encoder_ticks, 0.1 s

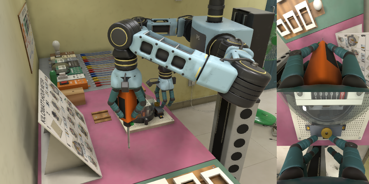R joints 92 13 -107 127 -98 76 9, 251 9 64, 0 0 -100, 27 -96 0, 26, tips 18 -20 131, 19 22 132, -19 20 131, -19 -20 131. L joints 100 76 -80 102 -84 108 22, 434 390 260, 0 0 -100, 100 -9 0, 19, tips 19 17 130, 19 -18 130, -19 -17 130, -19 17 130. Torso joints 673. Base. Camera 447 973 612, -7 -89 -45, -100 8 -1
3098,2196,833,3490,928,2911,2147,26,18,-20,131,19,22,132,-19,20,131,-19,-20,131,3182,2908,1139,3205,1095,3282,2303,19,19,17,130,19,-18,130,-19,-17,130,-19,17,130,673,0,0,2048

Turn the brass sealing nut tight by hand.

3107,2246,817,3520,921,2899,2126,15,18,-19,131,19,11,128,-19,20,131,-19,-20,131,3182,2907,1139,3206,1095,3281,2305,5,17,-10,116,23,25,97,-15,25,99,-15,-26,98,675,0,0,2048
